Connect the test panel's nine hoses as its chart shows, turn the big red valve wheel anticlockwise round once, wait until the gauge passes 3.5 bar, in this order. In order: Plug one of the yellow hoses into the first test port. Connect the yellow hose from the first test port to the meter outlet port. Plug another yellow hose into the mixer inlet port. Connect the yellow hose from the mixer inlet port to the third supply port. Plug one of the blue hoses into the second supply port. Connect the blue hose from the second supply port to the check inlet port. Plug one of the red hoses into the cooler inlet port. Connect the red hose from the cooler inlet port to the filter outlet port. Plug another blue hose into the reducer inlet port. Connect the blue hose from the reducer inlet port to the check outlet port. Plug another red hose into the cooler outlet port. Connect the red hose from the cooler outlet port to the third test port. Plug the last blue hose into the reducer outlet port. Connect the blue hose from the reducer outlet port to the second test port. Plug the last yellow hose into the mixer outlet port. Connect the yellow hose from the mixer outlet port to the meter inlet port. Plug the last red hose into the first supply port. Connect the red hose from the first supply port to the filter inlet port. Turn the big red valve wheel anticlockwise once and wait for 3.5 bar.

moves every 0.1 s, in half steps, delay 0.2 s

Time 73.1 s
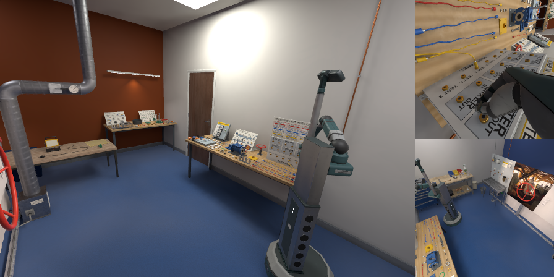C517 R794671720566571526437534569000t515539625i517550625m507543573e764565624

hold
R490494490t500502499i500503501
R478490479501498501500t500496500i499509502m500500501
R470488465503500503500t500487500i498519502
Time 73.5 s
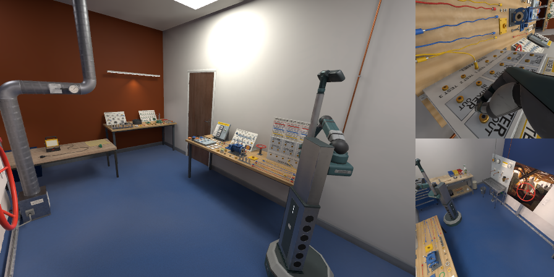C517 R794671720566571526436534569000t515539625i517550625m507543573e764565624

R467490454503506506500t500484500i498521501
R475502442506520517500t500488500m500500501
R486514437510534527500i499507498
R497522436512540531500t500499500i500501498
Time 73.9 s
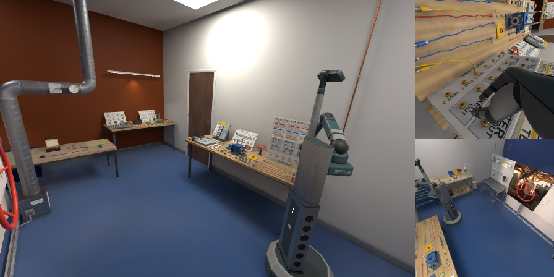C517 R787669712564573525437530572014t515527625i516567628m506543574e761558620

R503526439513542532500
R505526441513542532500t500501500
R506526439513542532500
R506526439513542532500i499500500
